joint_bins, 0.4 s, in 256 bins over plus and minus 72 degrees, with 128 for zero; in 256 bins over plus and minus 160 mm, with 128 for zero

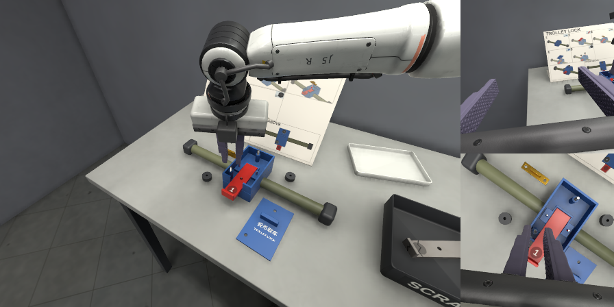R joints 109 14 -103 92 -87 81 87, 504 -24 913, 26 -4 -96, -17 -98 0, 20. L joints -14 42 56 114 114 -70 139, 425 414 1057, 81 -58 -7, -58 -81 3, 128. Torso joints 278. Base. Camera 153 -4 1252, 73 -3 -68, -5 -100 0

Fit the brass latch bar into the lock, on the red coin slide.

114 146 131 123 115 95 43 40 128 128 128 128 128 128 128 255 128 128 128 128
